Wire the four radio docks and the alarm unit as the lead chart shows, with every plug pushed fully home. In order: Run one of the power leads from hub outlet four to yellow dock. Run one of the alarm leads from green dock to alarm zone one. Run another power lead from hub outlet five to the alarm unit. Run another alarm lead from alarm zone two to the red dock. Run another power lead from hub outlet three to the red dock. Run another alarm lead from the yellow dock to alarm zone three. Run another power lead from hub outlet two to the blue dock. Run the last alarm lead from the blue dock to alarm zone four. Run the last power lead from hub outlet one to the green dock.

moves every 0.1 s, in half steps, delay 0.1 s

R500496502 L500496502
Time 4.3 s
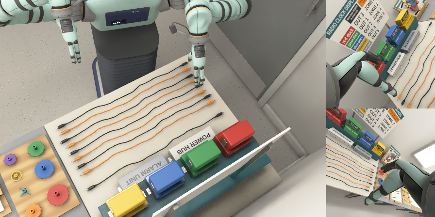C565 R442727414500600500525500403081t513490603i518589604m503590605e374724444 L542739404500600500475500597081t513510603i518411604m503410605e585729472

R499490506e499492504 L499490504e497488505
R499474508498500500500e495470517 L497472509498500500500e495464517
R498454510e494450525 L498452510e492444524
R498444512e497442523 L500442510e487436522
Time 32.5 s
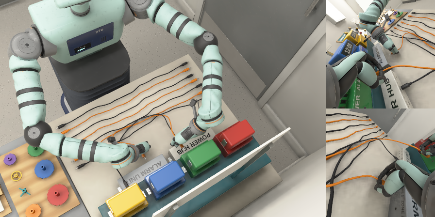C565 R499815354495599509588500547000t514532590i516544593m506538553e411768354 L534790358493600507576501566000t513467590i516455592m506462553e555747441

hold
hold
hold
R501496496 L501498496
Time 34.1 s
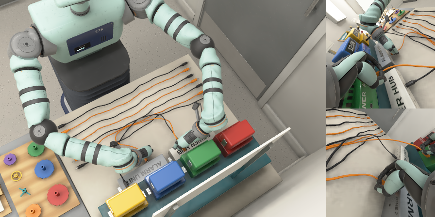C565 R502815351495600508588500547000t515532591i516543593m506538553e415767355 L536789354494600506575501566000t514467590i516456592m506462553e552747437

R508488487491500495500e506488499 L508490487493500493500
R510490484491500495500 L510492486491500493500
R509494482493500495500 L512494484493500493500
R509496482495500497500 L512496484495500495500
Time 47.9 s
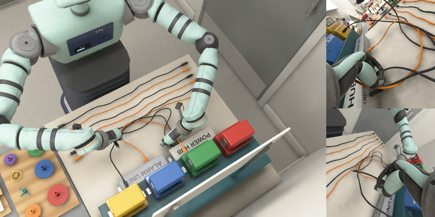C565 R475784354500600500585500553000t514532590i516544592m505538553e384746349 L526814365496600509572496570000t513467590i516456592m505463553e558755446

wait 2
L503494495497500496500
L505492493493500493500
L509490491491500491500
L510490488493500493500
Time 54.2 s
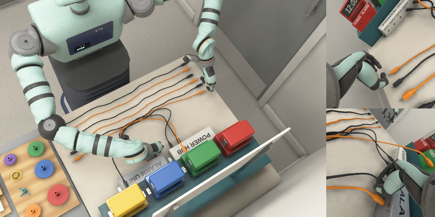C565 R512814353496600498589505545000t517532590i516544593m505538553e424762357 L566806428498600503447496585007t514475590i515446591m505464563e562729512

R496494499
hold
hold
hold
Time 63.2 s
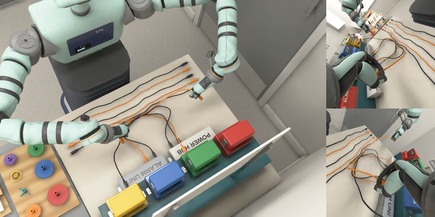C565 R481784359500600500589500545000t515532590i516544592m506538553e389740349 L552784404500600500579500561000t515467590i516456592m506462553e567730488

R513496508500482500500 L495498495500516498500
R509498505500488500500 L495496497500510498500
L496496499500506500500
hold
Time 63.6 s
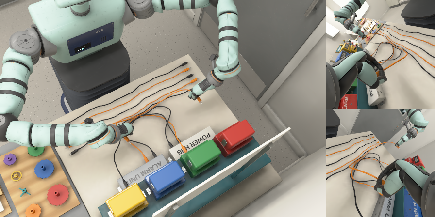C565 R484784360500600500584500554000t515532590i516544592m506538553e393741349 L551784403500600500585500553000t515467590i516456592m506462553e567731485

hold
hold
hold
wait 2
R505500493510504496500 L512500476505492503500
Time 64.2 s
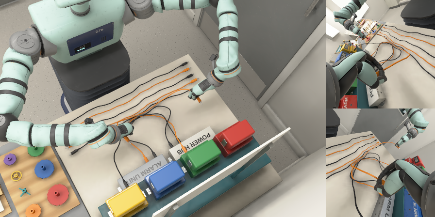C565 R484784360500600500584500554000t515532590i516544592m506538553e393741349 L551784403500600500585500553000t515467590i516456592m506462553e567731485

R512508484519510493500 L530502447509484507500
R519536477523512492500 L539506427509484507500
R518564475519510493500e514556502 L543510422509486505500e494544412
R513582480511506494500e515558504 L540514433505490503500e489554419
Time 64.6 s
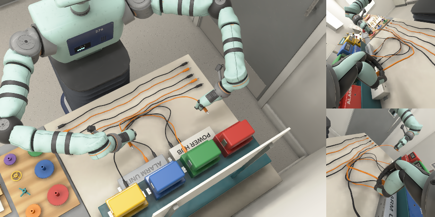C565 R488792355506599515588488546000t515532590i516544592m506538553e394750349 L559786388494600507578500562000t515467590i516456592m506462553e567737469

R510588486e517558505 L532514446e485550429
R506580489e519552507 L524512462500498498500e484542440
R506566487 L518508473e484532452
R510548484 L508502485
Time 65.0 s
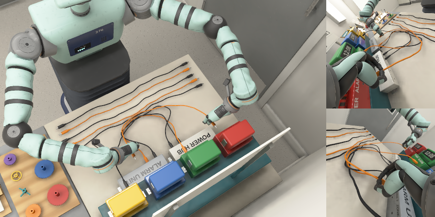C565 R490810352507598517588486545000t515532590i516544592m506538553e398761350 L565789379493599508577500564000t515467590i516456592m506462553e564745457

R509530482
R506512489
hold
hold
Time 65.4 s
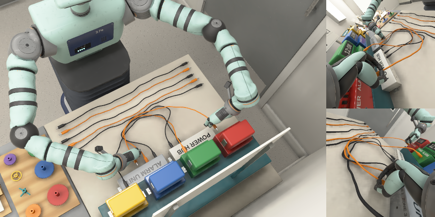C565 R492815349507598517588486545000t515532590i516544592m506538553e401764351 L566789378494600508577500564000t515467590i516456592m506462553e563746456

hold
hold
R501496496500498500500 L501496496500502500500
R505496491 L505496491
R505496491 L505498491e488514474
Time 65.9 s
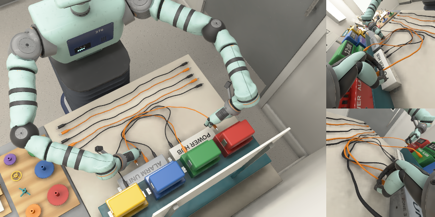C565 R492815348507598516588486546000t515532590i516544592m506538553e402764351 L566789377493599508578500563000t515467590i516456592m506462553e562746454

R505496493 L503496493e490516475
R503496495 L503496495e491512479
R501496496 L501498496e491510479
R501496496 L501496496e490508477
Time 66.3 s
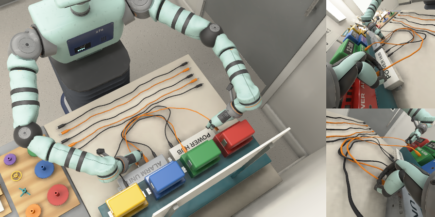C565 R494815346507598516588486546000t515532590i516544592m506538553e404764352 L568790375493599508578500563000t515467590i516456592m506462553e561748451

R501496496 L502494498e491506479
L500496498
hold
hold
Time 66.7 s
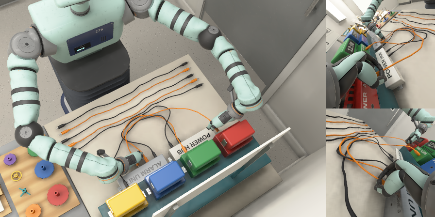C565 R494814346507598516588486546000t515532590i516544592m506538553e405764352 L568789374494599508578500563000t515467590i516456592m506462553e560749449

R503494493495500497500 L501494496495500497500
R504492489491500495500 L505494491493500493500
R506492487491500495500 L508494489493500493500
R508494485491502495500 L508494487491500493500e494510489
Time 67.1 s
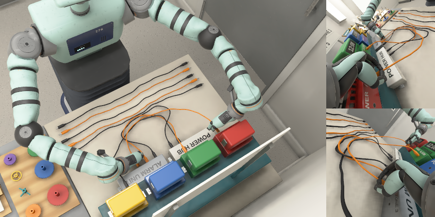C565 R495814345509599512587486547000t515532590i516544592m506538553e405764352 L569789373497600504578500563000t515467590i516456592m506462553e560749449

R509496482493502495500 L508494485493500493500
R509498482495502497500 L509498482495500497500t503479485i505520483
R507498483
L505496491
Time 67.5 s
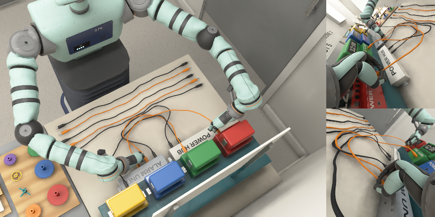C565 R496814343512599508587486547000t516532590i516544592m506538553e405764352 L570789372500600500578500563000t516468590i516456592m506462553e559751448

R501496494 L501496496
R498498498 L498496500
R496498499
R498496498
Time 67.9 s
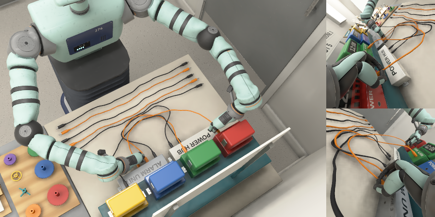C565 R496814343512599508588486546000t516532590i516544592m506538553e404764352 L570789372500600500578500563000t516467590i516456592m506462553e560751450

hold
L500496500
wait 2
R498496500t502520487i505481484m500500501 Lt502481487i504518485m500500501
Rt500510494i502491492m500499504 L498496502t501490494i502509493m500501504
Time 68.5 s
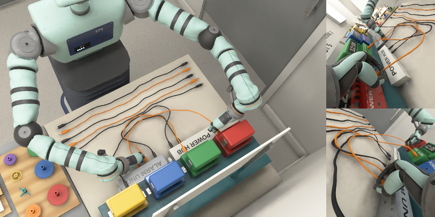C565 R496814343512599508588486546000t516532590i516544592m506538553e404764352 L570789372500600500578500563000t516467590i516456592m506462553e561751450

Rt499498499i500504498 Lt500502499i500496498m500502507
Rt499494500i499509499m500499505 Lt499507501i499491500m500500505
R498496502t499493501i499509500m500500505 Lt499508501i499491500m499500505
R497492505i499507501m500500505 L495494505m499499504
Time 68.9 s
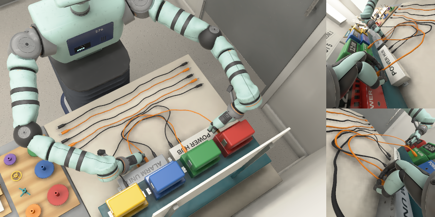C565 R496814343512599508588486546002t515528590i515550591m506537558e404764352 L570789372500600500578500563002t515471590i515450591m506464559e561751451

R488468512500502500500t499498500i499502500 L487474520500498500500t500502500i500498500m500500503
R479440523500506500500 L475458536500496500500
R468420543500512502500t500501500i500499500e453442487 L458466565500490500500t500499500i500501500
R456416557500522502500 L439484590500484500500
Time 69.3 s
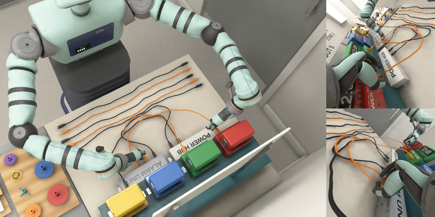C565 R493805346512599507589487543008t514525590i515554592m506537562e396756349 L567784377500600500576500565008t515475590i515446592m505464562e566748463

R430434543501530504500 L431494600500480502500
R405460513503536506500 L429500592502474502500
R390484485505540505500 L431510565502464502500
R382498470503542506500 L435518539503454504500
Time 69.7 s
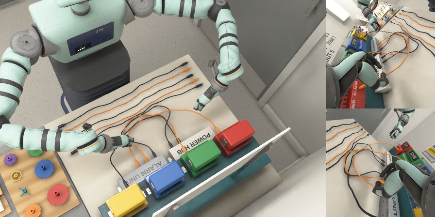C565 R477793353510599504597489520007t515526590i515553592m506537562e374743351 L553784397502600500563499578007t515474591i515447592m505464562e569744488

R381504464503542506500 L441522523503450504500
R383504464503540508500 L446522519502450502500
R383504464501540508500 L449522520502450502500
R383502464501542506500 L449520520500450502500
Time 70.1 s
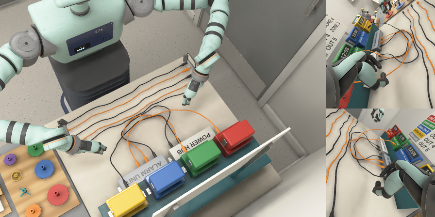C565 R451794345508600503599493489007t515526590i515553592m506537562e352736362 L540789402501600502530498595007t515474591i515447592m505464562e568740494

R383502466501542506500 L446520519500450500500
R383504466503540508500 L448522516502450500500
R385504463503540508500 L452524514502450502500
R387504463501542508500 L455526511500450502500
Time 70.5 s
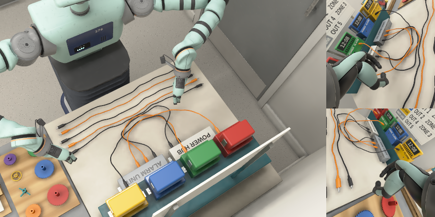C565 R425795338505600502591497459007t515526590i515553592m506537562e337729377 L529794406500600503492497600007t515474591i515447592m505464562e569743489

R387508463501542508500 L464528506500454500500
R391512460501540506500 L471530498500458500500
R406520458501538506500 L479530495502464500500
R421528458501536506500 L483526495502472500500
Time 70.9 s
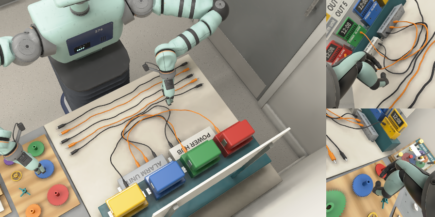C565 R401798329501600503574501433007t515526590i515553592m506537562e332724387 L522801407498600503460497592007t515474591i515447592m505464562e569750476

R435528462499530506500 L489520496500478500500
R448524468499526504500 L493514497500484500500
R462516478499520504500 L496506501
R473510484501514504500 L498500502
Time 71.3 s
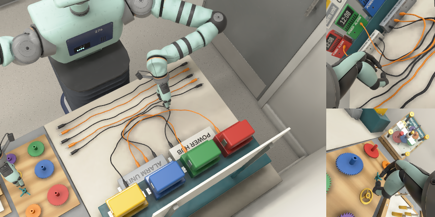C565 R388805321499600503557503418007t515526590i515553592m506537562e332724387 L520806405498600503447496585007t515474591i515447592m505464562e567753469

R487504492
R496498501498502500500
R500496502
hold
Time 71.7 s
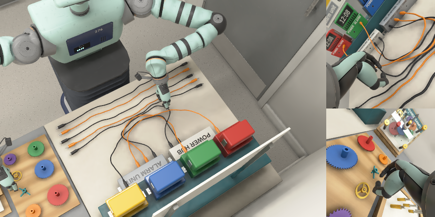C565 R385806319498600503553504415007t515526590i515553592m506537562e332725386 L519806405498600503447496585007t515474591i515447592m505464562e567753469

hold
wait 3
R503496504 L503498504
hold
hold
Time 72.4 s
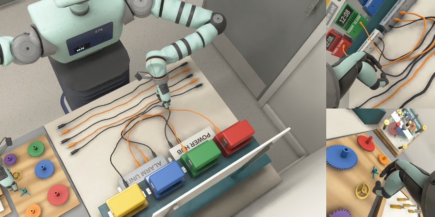C565 R385806319498600503553504416007t515526590i515553592m506537562e332725386 L520806405498600503447496585007t515474591i515447592m505464562e567753470

L500498502
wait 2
B500507500
B499520500
B498533500
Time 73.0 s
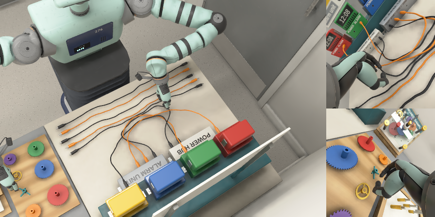C565 R386807320499600503553504416007t515526590i515553592m506537562e335725388 L520806406498600503447496585007t515474591i515447592m505464562e571753472

B497545500
B497554500
B497558500
B496560500
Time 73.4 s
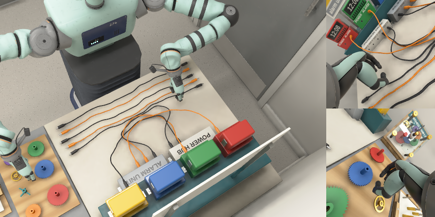C565 R405805333498600503553504416007t515526590i515553592m506537562e353724401 L539806419498600503447496585007t515474591i515447592m505464562e589753485

B496558500
B497551500
B498543500
B498532500
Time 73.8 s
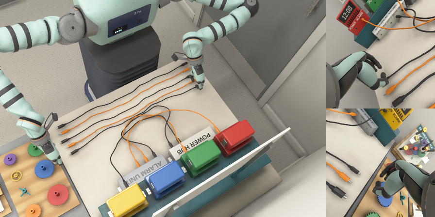C565 R425806346498600503553504415007t515526590i515553592m506537562e372725414 L559806432497600503447496585007t515474591i515447592m505464562e608753497

B499518500
hold
hold
hold
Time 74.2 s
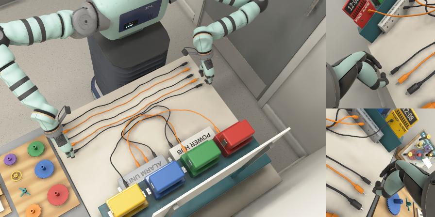C565 R430806350498600503553504415007t515526590i515553592m506537562e376725416 L564806436498600503447496585007t515474591i515447592m505464562e612753499

hold
hold
hold
hold
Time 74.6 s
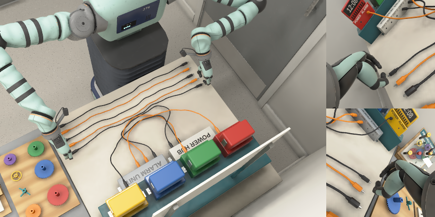C565 R429806350498600503553504416007t515526590i515553592m506537562e376725416 L564806436498600503447496585007t515474591i515447592m505464562e612753500

hold
hold
hold
hold
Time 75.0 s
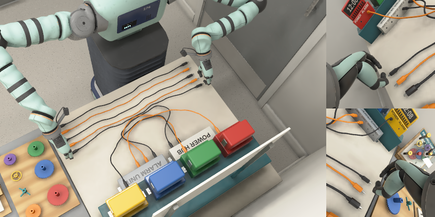C565 R429806349498600503553504416007t515526590i515553592m506537562e376725416 L564806435498600503447496585007t515474591i515447592m505464562e612753500

hold
hold
R518510513500494500500 L486514490500506500500
R536526523500488500500 L475530480500512500500
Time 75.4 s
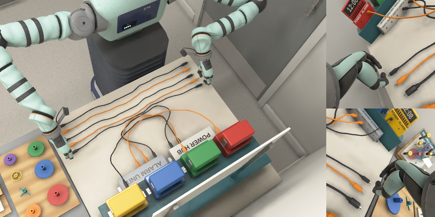C565 R430806350498600503554504416007t515526590i515553592m506537562e376725416 L563806435498600503447496585007t515474591i515447592m505464562e611754498

R538536522500488500500 L475538480500510500500
R529538518500490500500 L482538487500508500500
R516532514 L491532493
R505526507500498500500 L496526501
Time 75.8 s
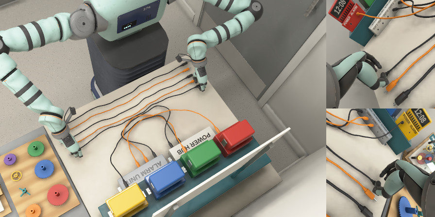C565 R437815354498600503561504421007t515526590i515553592m506537562e378729411 L559815431498600504454496589007t515474591i515447592m505464562e609762494

R502514502 L502516500
R506504497 L503506495
R507502495 L504504497
R505502495
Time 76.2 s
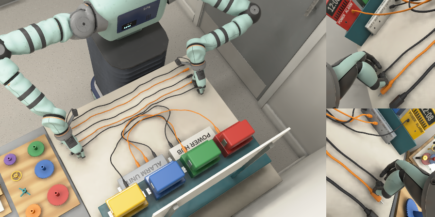C565 R438818353498600503561504421007t514526590i515553592m506537562e379731409 L559818430498600504454496589007t514474591i515447592m505464562e608764494

hold
hold
hold
hold
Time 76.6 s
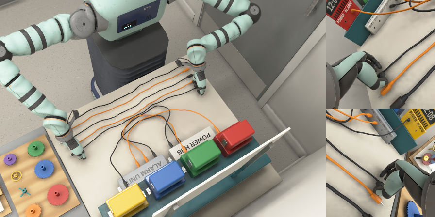C565 R439818353497600504561504421006t514526590i515553592m506537562e379731409 L559818430498600504454496589006t514474590i515447592m505464562e609764494

Rt501501500i500497500 Lt500499500i500503500
Rt501503500i501495500 Lt500497500i500505500
Ri501495500 Li500505500
Rt500503500i500495500 Lt500497500i500505500
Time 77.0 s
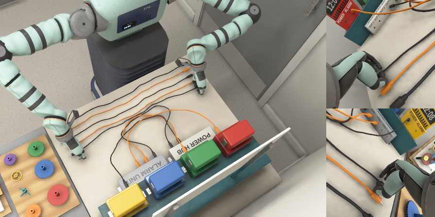C565 R438818353497600503561504421002t515529590i516549592m506537562e379732409 L559819430498600504454496589002t514471590i515451592m505464562e609764494

Rt500503500i500495500 Lt500503500i501505500
Ri501495499 Li501505499
Rt500498500i500499499 Lt501498499i501503498
Rt501505497i501494496m500500499 Lt502487494i502510493m500500498
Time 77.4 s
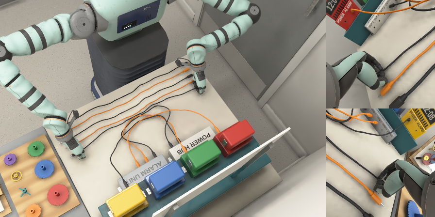C565 R438818353498600503561504421000t515530590i516545592m506537562e379732409 L559819430498600504454496589001t514473590i516456592m506464562e609764494

Rt501504498i501496498m500500498 Lt503479488i504515487m500500497
Ri501496498 Lt503479487i504517486
R505494503t501505498i501495498m500500498 L500492502i504518486m500500497
R522476513498494500500 L501468496498508500500
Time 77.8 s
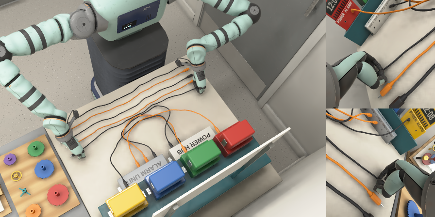C565 R438818353498600503561504421000t515530590i516544591m506537560e379732409 L559819430498600504454496589000t515468589i516456590m506463560e609764494

R544456521498488500500t501506498i501494497 L505442491498520500500t503481488m500500497
R565440528500476498500t501507497i501493496m500500499 L513432492500534500500t503480487i504519485
R578432534500464498500 L521434495500544500500
R582434534500456500500t501508496i501492495m500500499 L526438496498548502500m500500497
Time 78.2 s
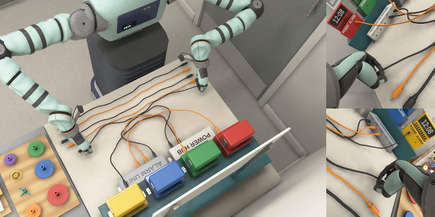C565 R449809357498600502571503430000t515531590i516544592m506537559e380730409 L561807428499600503471496596000t515468589i516456591m506463556e611754500

R580440530502452500500 L528442496498548502500
R579442528502450498500t501510495i502491494m500500499 L528444496498550500500
R579442526500448498500 L528444496498550500500t504479486i505520484m500499499
R577442528500448498500t501511494i501490493 L528448496498548500500
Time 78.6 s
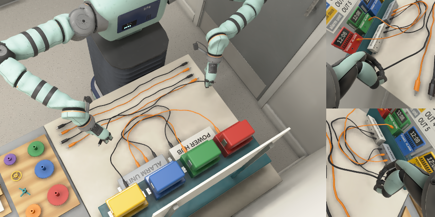C565 R467796363497600501592503460000t515531590i516544592m506537558e385732402 L567795426500600503509497600000t515468590i516456592m506463554e613745509

R577444528502450498500 L528454496498550500500
R580452530502450498500t502512494i503489493m500500499e557514453 L528462496498550502500
R584464529500448498500i503488492e567514451 L528472496498550502500
R586480531500450498500t502513493e577520449 L525482494498550500500
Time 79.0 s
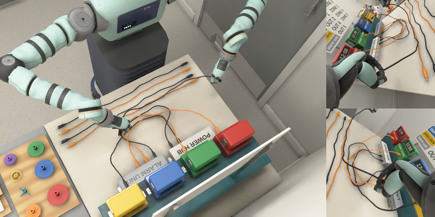C565 R484785369498600500600502498000t514531590i516544592m506537557e397735392 L573786425500600501544499590000t514468590i516456592m506462553e613743511

R584492533500452498500t502514493i503487491m500500499 L523490494498548498500
R578496530499456496500 L521496495498544500500
R569496528500460498500t502515491i503486489 L517496495498538500500
R558498523500466498500 L514498498500532498500
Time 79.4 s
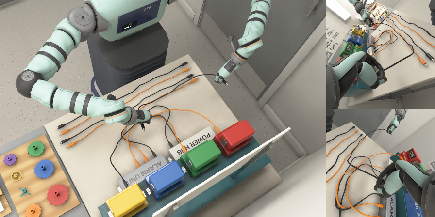C565 R503784375499600500594501533000t514532590i516544592m506537556e414740383 L578784423499600500572501569000t514468590i516456592m506462553e613747507

R548498521500472498500t503516490i504484488m500500499 L512498498500526498500
R535498517500480498500 L508496499500520500500
R524496510500486498500 L506496499500516500500
R511496506t503518489i504483487
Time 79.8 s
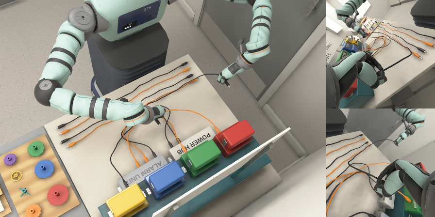C565 R513784378500600500585500552000t514532590i516544592m506537555e424742380 L581784422499600500585501553000t514468590i516456592m506462553e612748504

hold
Rt503519488i504482486m500501499
hold
Rt503520486i504481484
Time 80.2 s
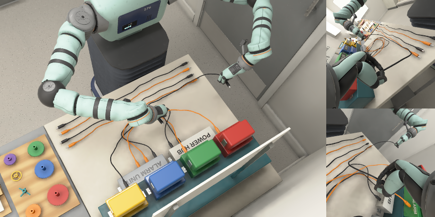C565 R514784378500600500585500552000t514532591i516544592m506537555e424742380 L581784422500600500585500553000t514468590i516456592m506462553e612748504

hold
Ri505480483m500500499 Lt504478485i505520482m500500499
Rt504521485i505480482
hold
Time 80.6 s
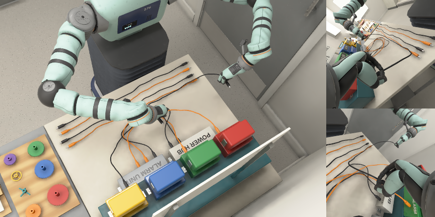C565 R514784378500600500585500552000t514532591i516544592m506538554e424742380 L581784422500600500585500553000t514468590i516456592m506462553e612748503

hold
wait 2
R498498500
hold
hold
